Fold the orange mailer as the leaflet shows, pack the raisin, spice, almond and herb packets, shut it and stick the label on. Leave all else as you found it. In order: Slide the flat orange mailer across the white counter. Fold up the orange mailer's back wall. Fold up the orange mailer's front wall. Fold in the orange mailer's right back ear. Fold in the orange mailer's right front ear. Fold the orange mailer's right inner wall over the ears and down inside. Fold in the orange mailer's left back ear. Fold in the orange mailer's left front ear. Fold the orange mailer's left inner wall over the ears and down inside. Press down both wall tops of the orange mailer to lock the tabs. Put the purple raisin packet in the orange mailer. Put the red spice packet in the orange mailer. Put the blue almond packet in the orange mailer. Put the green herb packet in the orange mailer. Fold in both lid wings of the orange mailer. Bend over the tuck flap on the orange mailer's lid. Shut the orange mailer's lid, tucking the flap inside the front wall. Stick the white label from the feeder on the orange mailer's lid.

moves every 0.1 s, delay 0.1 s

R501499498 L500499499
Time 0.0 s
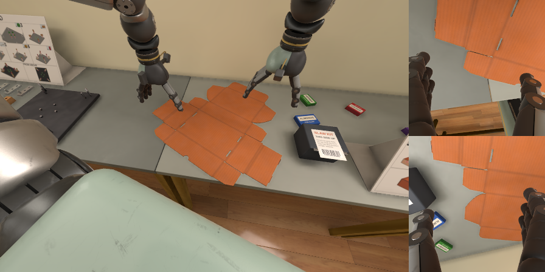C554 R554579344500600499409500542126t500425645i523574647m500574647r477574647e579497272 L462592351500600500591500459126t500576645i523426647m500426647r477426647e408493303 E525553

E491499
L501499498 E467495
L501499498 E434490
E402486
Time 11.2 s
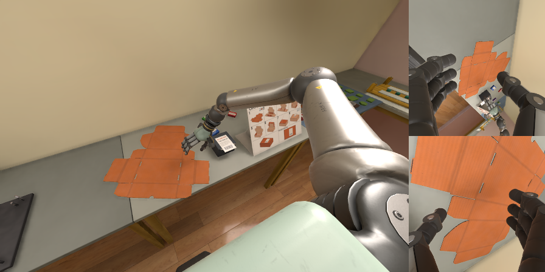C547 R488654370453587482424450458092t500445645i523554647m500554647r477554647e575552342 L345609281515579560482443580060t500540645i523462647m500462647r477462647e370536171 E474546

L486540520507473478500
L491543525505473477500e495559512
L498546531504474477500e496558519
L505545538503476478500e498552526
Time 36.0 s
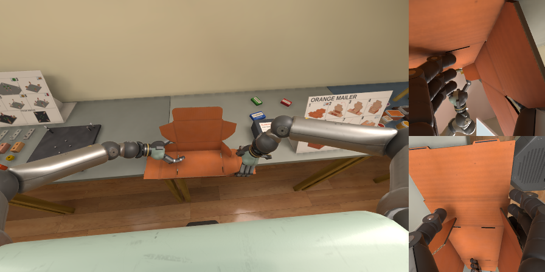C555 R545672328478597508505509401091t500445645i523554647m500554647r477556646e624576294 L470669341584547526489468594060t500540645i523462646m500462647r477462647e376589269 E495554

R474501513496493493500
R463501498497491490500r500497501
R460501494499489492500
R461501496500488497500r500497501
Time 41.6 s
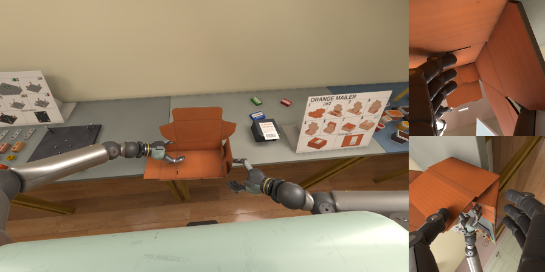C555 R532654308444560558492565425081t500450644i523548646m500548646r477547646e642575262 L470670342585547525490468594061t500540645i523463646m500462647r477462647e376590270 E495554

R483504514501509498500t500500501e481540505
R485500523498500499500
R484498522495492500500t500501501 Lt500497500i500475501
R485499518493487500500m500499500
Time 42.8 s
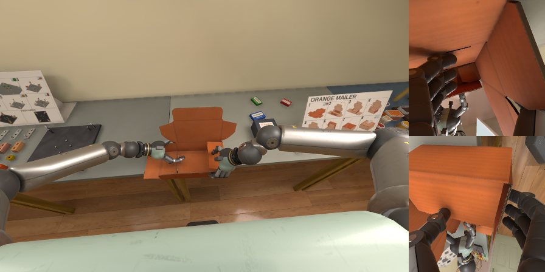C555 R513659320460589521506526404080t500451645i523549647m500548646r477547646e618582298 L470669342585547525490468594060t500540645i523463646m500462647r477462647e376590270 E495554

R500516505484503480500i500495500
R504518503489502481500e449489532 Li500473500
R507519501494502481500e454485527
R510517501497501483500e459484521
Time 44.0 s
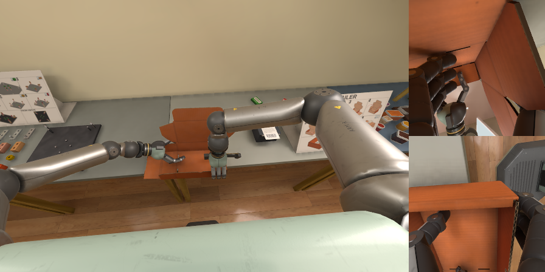C555 R518671322507600504507503400080t500450645i523547647m500548646r477548646e580573322 L471669342585547525490468594059t500539645i523462646m500462647r477462647e376590269 E495554

R515503482502472498500m500495500r500495500e510495499 Lt500500501
R519502487501462498500t500505500i500501500m500495500r500495500e516494497
R521501496501456498500m500495500r500495500e521493495 Li500472500
R521502504502453497500t500504500m500495500r500495500e522490495
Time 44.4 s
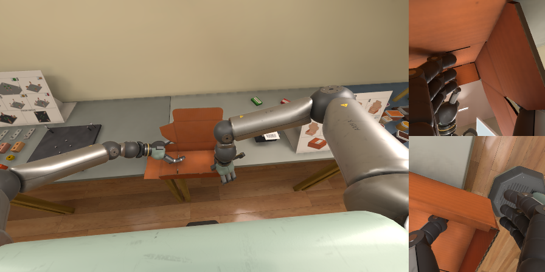C555 R525672316506599510552505415072t500452645i523547647m500542646r477542646e584570322 L471670342585547525490468594060t500540646i523462646m500462647r477462647e377590269 E495554

R518502511503452497500t500499500m500495500r500495500 Lt500499500
R514501517503453496500t500499500m500495500r500495500 Lt500499499
R510500519503457496500m500495500r500495500
R506500519503464497500m500495500r500495500 Lt500500499
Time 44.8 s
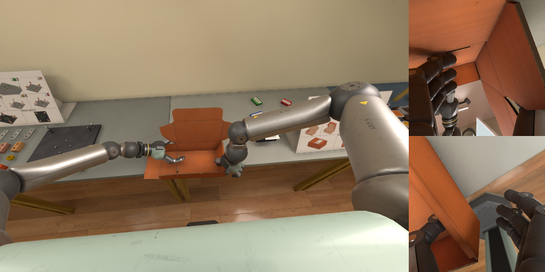C555 R531672322501599517595504471067t500451645i523547647m500536646r477536646e592566320 L470669342585547525490468594060t500539645i523463646m500462647r477462647e376590269 E495554

R504500515502473497500m500495500r500495500
R502500508501484498500m500495500r500495500
R501501503500493498500t500502500m500495500r500495500
R500501501500497499500m500495500r500495500
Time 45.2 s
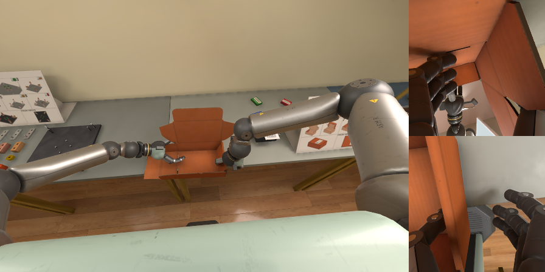C555 R532672326498598519600501505063t500450645i523547647m500530646r477531647e596563319 L470669342585547525490468594060t500540645i523463646m500462647r477462647e376590269 E495554

Rm500495500r500495500
Rm500495500r500495500
R500501500m500495500r500495500 Li500471499
R499502501m500495500r500495500
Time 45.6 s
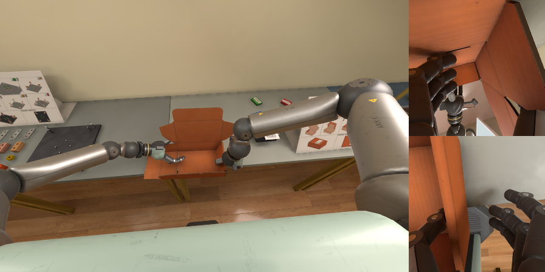C555 R531672326498598519600500507057t500450645i523547647m500525646r477525647e595563319 L470669342585547525490468594060t500540645i523463646m500462647r477462647e376590269 E495554

R499502501m500495500r500495500
R499501501m500495500r500495500
R499501501m500495500r500495500
R499502501m500495500r500495500
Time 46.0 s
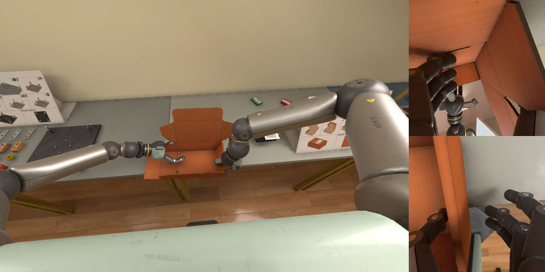C555 R531672327498598519600500507050t500450645i523547647m500518646r477518647e594563319 L470669342585547525490468594060t500540645i523462646m500462647r477462647e376590269 E495554

R499502501m500495500r500495500
R499501501m500495500r500495500
R498501501m500495500r500495500
Rm500495500r500495500
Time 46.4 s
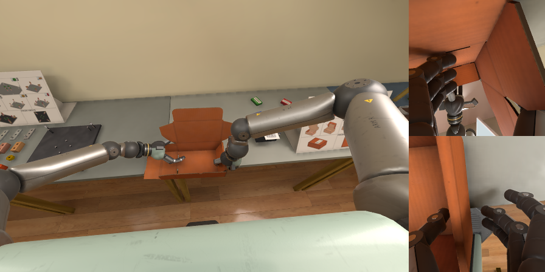C555 R530673327498598519600500507045t500450645i523547647m500513647r477513647e594563320 L470669342585547525490468594060t500540645i523462646m500462647r477462647e376590269 E495554

R499501501m500495500r500495500 Lt500500501
R499501501m500495500r500495500
R499502501m500495500r500495500 Li500472500
R499502501t500513500i500494500m500496498r500496498
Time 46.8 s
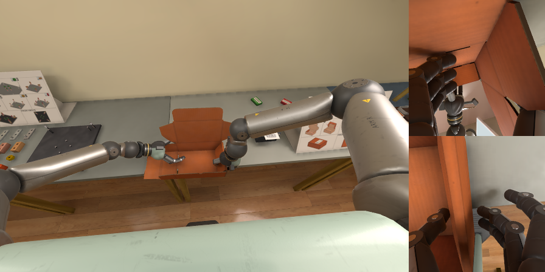C555 R529673327498598519600500507039t500450645i523547647m500507647r477507647e593564320 L470669342585547525490468594061t500540645i523462646m500462647r477462647e376590269 E495554

R499501501t500526497i500488499m500492495r500491495 Lt500499500
R499501501t500536493i500482499m500487493r500487493
R499501501m500490495
R499501501t500528491i500484498m500482494r500482494 Lt500499499
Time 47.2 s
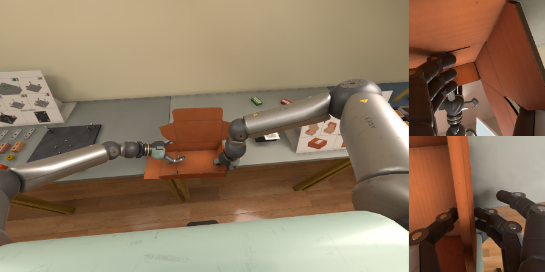C555 R528673327499598519600500507017t500467644i523533646m500502644r477501644e592564320 L471669342585547525490468594061t500540645i523462646m500462647r477462647e377590269 E495554

Rt500525492i500487498m500481493r500481493
Rt500522492i500489497m500481492r500481492
R497502501t500520492i500492498
R496504501
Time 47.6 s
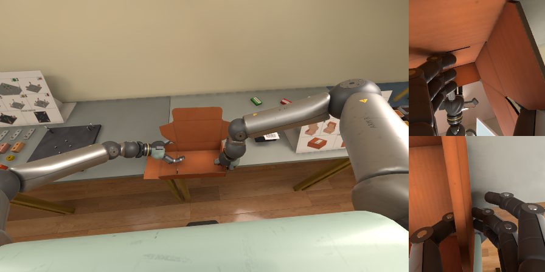C555 R528673327499598519600500507003t500476642i523519643m500497644r477497645e591564320 L470670342585547525490468594060t500540645i523462646m500462647r477462647e376590269 E495554

R496506500
R496508500t500520493m500483491
R496509501t500523491m500487493r500487493
hold
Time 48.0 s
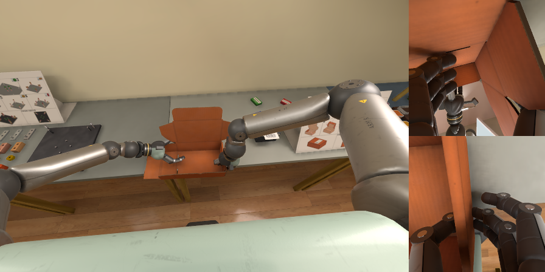C555 R528674327499598519600500507003t500477642i523515643m500498645r477497645e591564321 L470670342584547525490468594060t500540645i523462646m500462647r477462647e376590270 E495554

hold
hold
hold
R499503500t500511496m500491496r500491496 Lt500498500
R499499501t500501500m500499500r500499500
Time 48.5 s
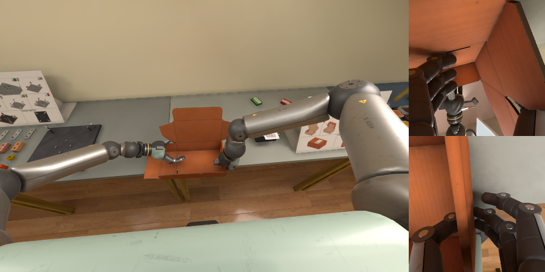C555 R528674327499598519600500508003t500479642i523515643m500500645r477500645e591565321 L470670342585547525490468594061t500540645i523462646m500462647r477462647e376590270 E495554

R497499501t500499500i500501500m500500499r500500499
R495500501500501499500m500500499r500500499e488498504
R493500502t500499500i500502500m500500499r500500499
R492500502499501499500t500499500i500502500
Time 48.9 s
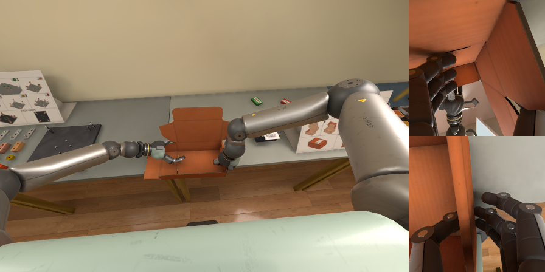C555 R528673327500598518600499507008t500477642i523516643m500503646r477503646e590564321 L470669342585547525490468594060t500539645i523462646m500462647r477462647e376590269 E495554

R492501502499500499500t500495500i500505500m500501499r500501499
R492501502500500499500t500489502i500511503m500509499r500509499
R492501503t500485502i500516503m500515498r500514498 Li500473500
R492501502500500499500t500484502i500517503m500524498r500524498 Lt500499501
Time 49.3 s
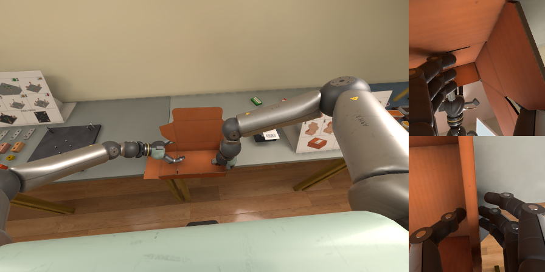C555 R526674327502598518600497507019t500473643i523521643m500510647r477510647e586564322 L470669342585547525490468594060t500539645i523462646m500462647r477462647e376590269 E495554

R494501501499500499500t500486501i500514501m500525497r500524497
R495501501499500499500t500491501m500518500r500519500
R496501502499500499500t500496500i500503500m500507501r500508501 Lt500499500
R496500502499501498500t500499500m500500502r500501502
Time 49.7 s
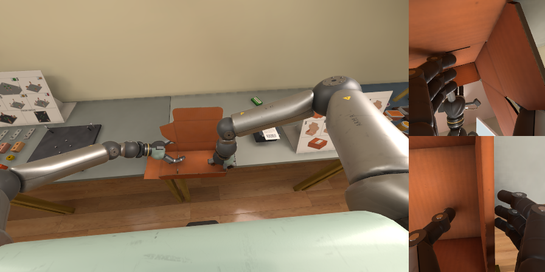C555 R523674328504598517600495507061t500457645i523539646m500536644r477535645e582564323 L471669342585547525490468594060t500540646i523462646m500462647r477462647e377590269 E495554

R496500501t500501500i500498500
R496501501500500499500t500502500
R496501501500500499500t500503500i500497500
R496502501499500499500t500504500
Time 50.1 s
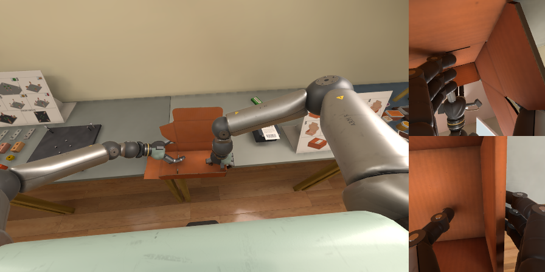C555 R521674328506598516600493506062t500457645i523538646m500536646r477537646e578564324 L471669342585547525490468594060t500540645i523462646m500462647r477462647e377590269 E495554

R498508501499500499500t500504500 Lt500499499
R500513501t500504500
R502512501t500501500m500499500r500499500
Rt500505500i500496500m500495500r500496500
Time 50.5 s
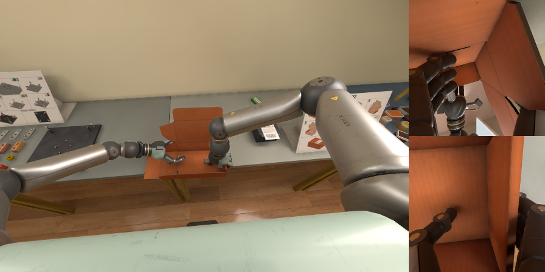C555 R519675329506599516600493506058t500461644i523538646m500537647r477537647e576565325 L471670342585547525490468594060t500540645i523462646m500462647r477462647e377590270 E495554

Rt500510499i500493499m500493499r500493499 Lt500498500
R503511501500500497500t500512499i500492499m500492499r500492499
Rt500511499
Rt500509500i500494500m500493500r500494500 L499519495t500501500i500471500m500498500r500498500
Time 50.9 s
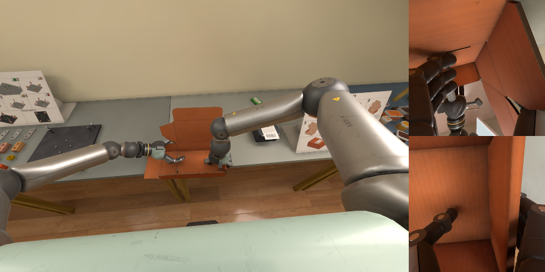C555 R519675329505599516600494507057t500462643i523537646m500537646r477537646e577566325 L470670342585547525490468594060t500540645i523463646m500462647r477462647e377590270 E495554

R503512500t500508500m500494500 L497507497501498502500t500504500i500467498m500495500r500495500
R503514500t500507501i500495500 L492494499501497503500t500509500i500462497m500492500r500492500
Rr500495500 L481492498499496506500t500514500i500460493m500490500r500490500
Rt500505501 L471496498496495511500t500517500i500469491m500489500r500489500
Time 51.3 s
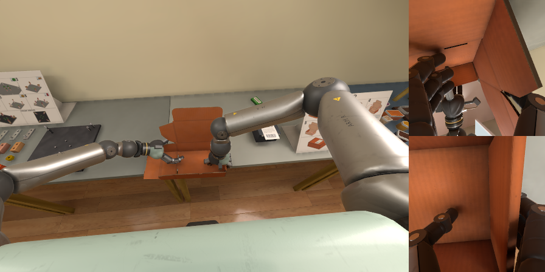C555 R519675328504599515600495507057t500463643i523538646m500538647r477537647e577566324 L468667342582550527488468594071t500545645i523439647m500456647r477456647e375588268 E495554

Rm500494500 L469502498491493518500t500511500i500484494
Ri500495500 L473505498487491524500t500504500i500507502m500495500r500495500
Rr500495499 L482508498485490528500i500522506
Rm500494499 L491510497484490529500t500499500i500524506e517486535
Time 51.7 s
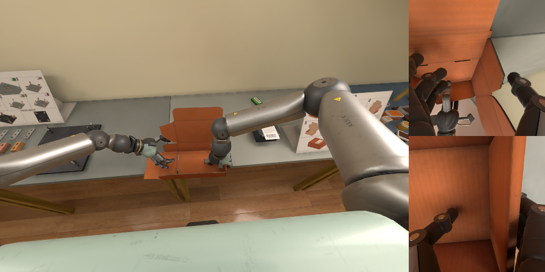C555 R519675328504599516600495507057t500463643i523538647m500538647r477538647e578566324 L455669341561575526485479597092t500556645i523424642m500447647r477447647e371580267 E495554

L500510495485490527500i500517503
L504508492487494524500
L498502482491513515500
L490497473493533505500
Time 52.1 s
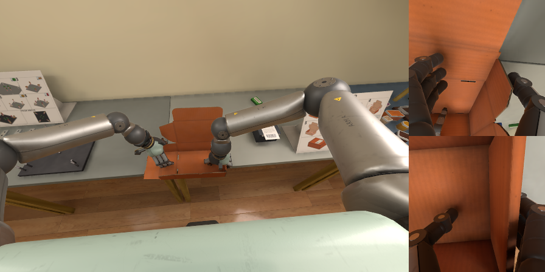C555 R519675328503599516600495507057t500463643i523538647m500538647r477537646e578566323 L453672337529595512483492598092t500556645i523445647m500446647r477446647e379576282 E495554

L491497472493541498500
L499499478492540496500
L509500486494535498500
L518499494498529500500
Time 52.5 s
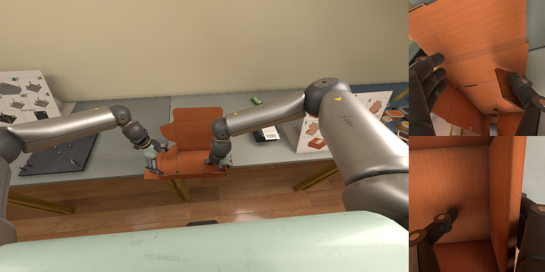C555 R519675328504599516600495507057t500463643i523538647m500538646r477538646e579566324 L451671326530594486540501592093t500557645i523446647m500446647r477446647e383572287 E495554

L521499499500520501500
R504513500 L519499502500510501500
L514499502500504500500t500499500
L506500502
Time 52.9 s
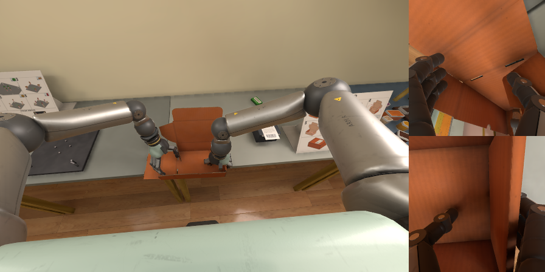C555 R519675328503599516600496507057t500463643i523538647m500538646r477538646e578566323 L458671325524594478562502578091t500555645i523446647m500446647r477446647e391571295 E495554

L489500501500495500500
L473500500500487500500
L467500498503477501500t500501499e466496472
L468500495506471502500t500501500e461496463
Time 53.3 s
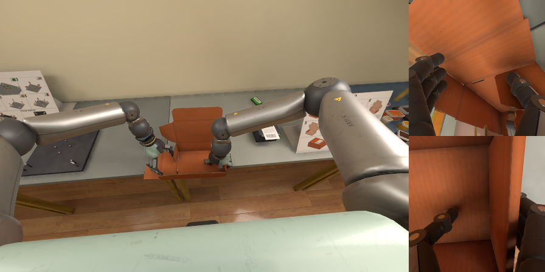C555 R519675328503599516600496507057t500463643i523538647m500538646r477537646e578566323 L452671325527595482551502586091t500555645i523446647m500446647r477446647e388571292 E495554

L472501488507471502500
L477503481506474501500
L485503475506476502500
L496502473507479503500
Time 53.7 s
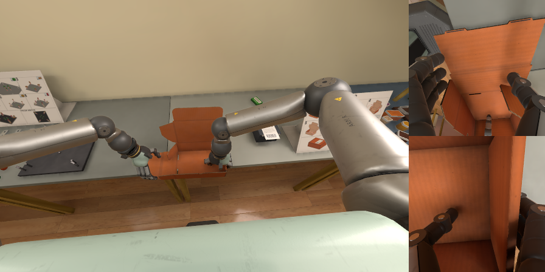C555 R519675328503599516600495507057t500463643i523538647m500538646r477538646e578566324 L440671319527596503511494599092t500556645i523446647m500446647r477446647e372570275 E495554

L512501483504485502500
L524502497501491500500
L524501508500496500500
L517501512
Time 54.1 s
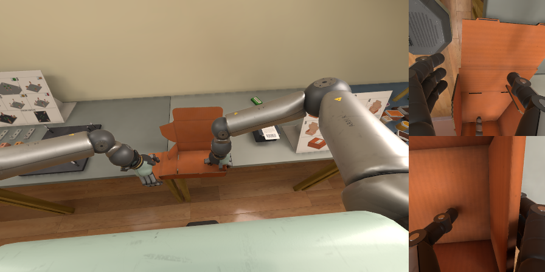C555 R519675329503599516600495507057t500463643i523538647m500538646r477538646e578566324 L446672314524596513491489599092t500556645i523446647m500446647r477446647e369573269 E495554

L506500520499500502500
L499500528497501503500
L502500532496503503500
L510500529496505503500
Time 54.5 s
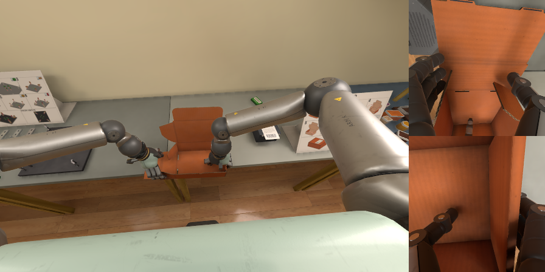C555 R519675329504599516600495507057t500463643i523538647m500538646r477538646e578566324 L448672324521597510492491599092t500556645i523446647m500446647r477444646e375574277 E495554

L525501512495507507500r500503500
L537501496496509510500e543500540
L542501493498511508500r500503500
L539501498499512504500
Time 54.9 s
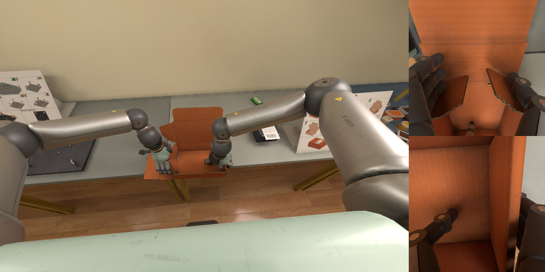C555 R519675328503599515600496507057t500463643i523538647m500538646r477538646e579565323 L459672327511599502505497600092t500556645i523446647m500446647r477446646e389574292 E495554

L536503500
L534504501500503499500
L529505501
L523503500t500501500
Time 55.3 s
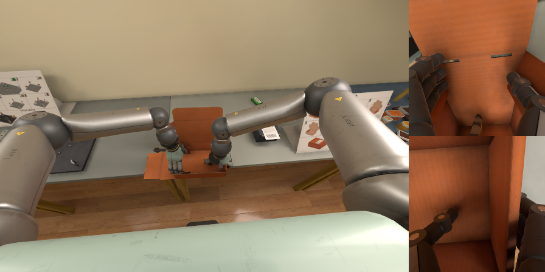C555 R519675328503599516600496507057t500463643i523538647m500538646r477538646e578565324 L474673328510599501514498599091t500555645i523446647m500446647r477448647e402576301 E495554

L515502500r500498501
L509501500t500501499r500497500
Lt500501499r500496500
L500500499r500495499
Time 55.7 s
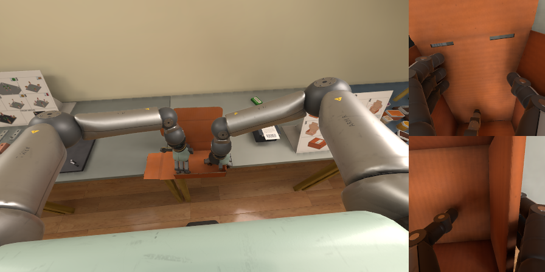C555 R519675328503599516600496507057t500463643i523538647m500538646r477538646e578565323 L479674329510599501514498599091t500555645i523446647m500446647r477449647e408577303 E495554

L489498498
L477496497500499500500t500501500r500494499
L465494497500494500500r500494499
L457491496500489500500r500495499
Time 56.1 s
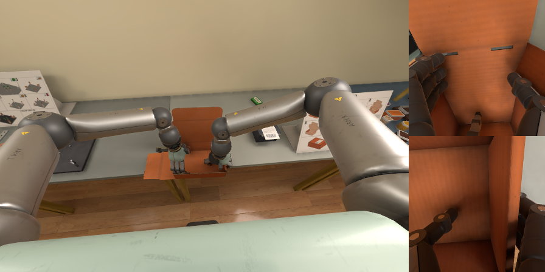C555 R519675328503599516600496507057t500462643i523538647m500537646r477537646e578565323 L473673328510599501513498599092t500556644i523446647m500446647r477446647e403576301 E495554

L452488493500487500500
L452486488500487498500e456485470
L457488484501492489500r500501500e445484453
L463491481504499479500t500499501r500503501e440490433
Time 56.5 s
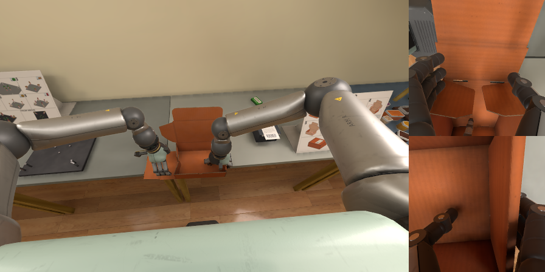C555 R519675328503599516600496507057t500462643i523538647m500537646r477537646e578565323 L453667324513599504494497600092t500556645i523446647m500446647r477443646e386572290 E495554

L464493480505502475500e445492423
L476494487504501483500t500499500r500502500
L492497496502500493500
hold
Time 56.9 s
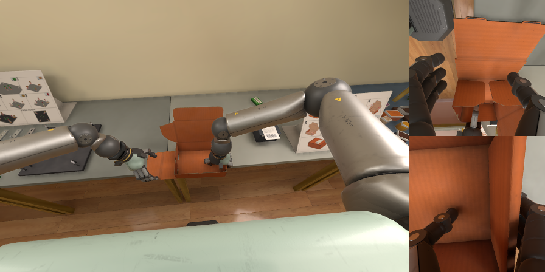C555 R520675329504599516600495507057t500463643i523538647m500538647r477538646e579566324 L442665317540591509493493600092t500555645i523446647m500446647r477446647e366568264 E495554

hold
hold
hold
L500501500
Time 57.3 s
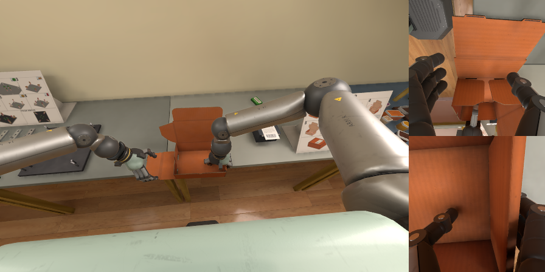C555 R519675328503599516600495507057t500463643i523538647m500538646r477538646e578566324 L441665317540591509493493600091t500555645i523446647m500446647r477446646e365568262 E495554

L501501501
hold
L501500501
hold
hold
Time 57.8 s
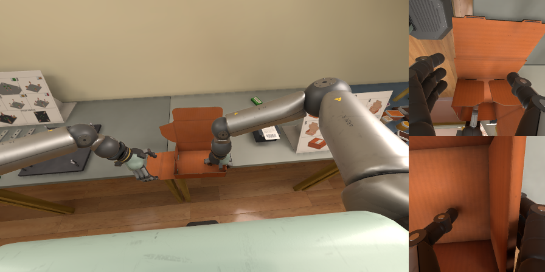C555 R519675328503599516600496507057t500463643i523538647m500538646r477538646e578566324 L441665317540591509493493600091t500555645i523446647m500446647r477446646e365568262 E495554

L488506488503501495500t500498500i500502500m500502500r500503500
L475513476505502490500t500496500i500505500m500505500r500506500
L469515469505502488500t500496500
L469514470506502488500i500504500m500504500
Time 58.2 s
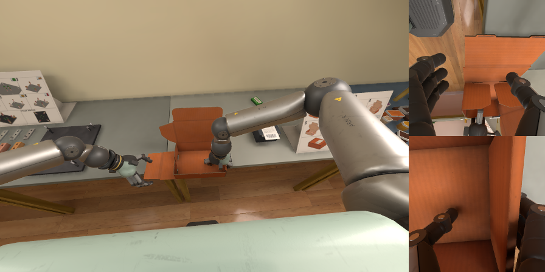C555 R519675328503599516600496507057t500463643i523538647m500538646r477538646e578566324 L435668310549586512494489599086t500553645i523449647m500449647r477450646e361567252 E495554

L471515472506502488500t500497500
L473517473505502488500t500499500r500502500
L484524482505502488500t500491500i500505500m500505500r500506500
L494532490505502488500t500499500i500501500m500501500r500500501
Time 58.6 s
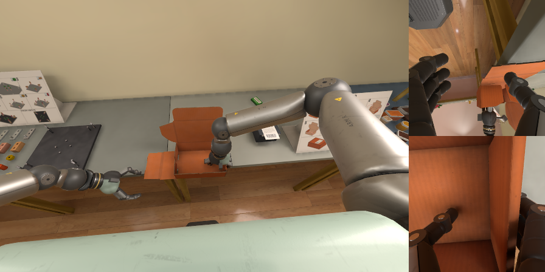C555 R519675329503599516600496507057t500463643i523538647m500538646r477538646e579566324 L423676299564575518494482598081t500551645i523451647m500452647r477453646e358565237 E495554

L503529497503502491500m500499500r500498500
L508522500501502495500m500498500
L518511502
L525501501
